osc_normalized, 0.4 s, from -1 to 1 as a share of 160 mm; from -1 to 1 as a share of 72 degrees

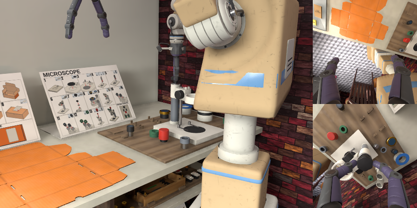R 360 -297 244, 0 0 -100, 47 -88 0, 37, tips 0 -27 146, 0 27 147. L 350 290 439, 0 0 -100, 0 -100 0, 126, tips 0 75 146, 0 -74 147. Base. Camera -192 939 452, 45 -86 -24, -88 -47 1

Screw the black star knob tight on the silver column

[0.002, -0.001, 0.003, 0.005, -0.005, -0.629, 0.69, 0.000, 0.107, -0.047, 0.000, -0.136, -0.076, 0.000, 0.000, 0.000, 0.000, 0.000, 0.000, -1.00, 0.000, 0.000, 0.000, 0.000, 0.000, 0.000, 0.000, 0.000, 0.000]
